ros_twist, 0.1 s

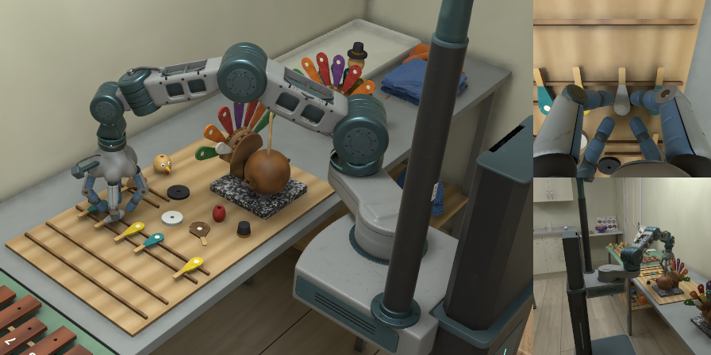R 625 223 47, 0 0 -100, 71 -70 0, 41, tips 0 -30 157, 29 0 158, 0 30 157, -29 0 157. Base. Camera -515 1151 1114, 51 -66 -56, -76 -64 6

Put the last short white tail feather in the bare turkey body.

twist: {linear: {x: -0.002, y: 0.000, z: -0.034}, angular: {x: 0.00, y: 0.00, z: 0.00}}
gripper: {position: 0.032}
thumb: {thumb_x: 0.000, thumb_y: 0.009, thumb_z: 0.000}
index: {index_x: -0.012, index_y: 0.000, index_z: 0.000}
middle: {middle_x: 0.000, middle_y: -0.011, middle_z: 0.000}
ring: {ring_x: 0.012, ring_y: 0.000, ring_z: 0.000}
cmd_vel: {linear: {x: 0.000, y: 0.000}, angular: {z: 0.00}}
